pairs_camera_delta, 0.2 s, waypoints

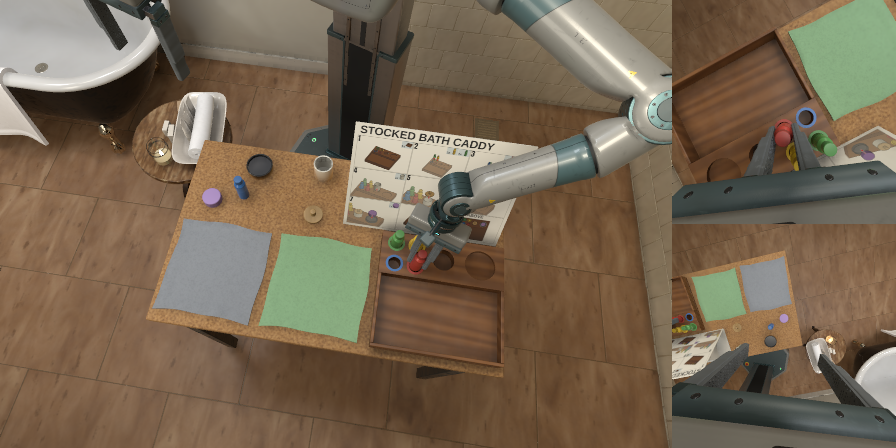R -325 -294 720, -2 38 92, -87 -46 17, 128. L 204 88 1014, -13 56 82, -88 -45 17, 29. Base. Camera 1858, 2 -38 -92

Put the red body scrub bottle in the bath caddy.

R: position x=+0 y=+0 z=+0 rotation rx=-0.1 ry=+0.0 rz=+0.0 | L: position x=+0 y=+6 z=+17 rotation rx=+0.0 ry=+0.0 rz=+0.0 grip=-29 | base forward=+0 left=+0 turn_left=+0.0
